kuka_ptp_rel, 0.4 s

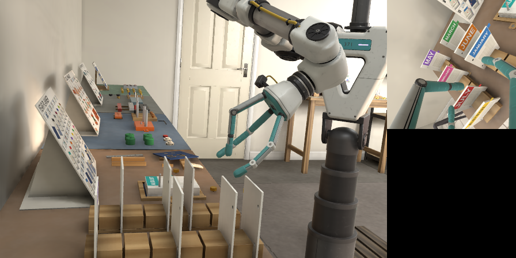R joints 108 10 -115 86 -116 95 120, 660 -97 1015, 54 -55 -64, -46 44 -77, 108, tips 0 23 184, 69 39 200, -68 39 200. Torso joints 370. Base. Camera 1400 330 1222, -82 -54 -19, -56 82 6

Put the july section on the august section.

PTP_REL {A1 -1.76, A2 -7.18, A3 -1.87, A4 -7.03, A5 -3.06, A6 1.63, A7 0.55}
GRIP(107.6)
SET_torso({t1 -1.2})
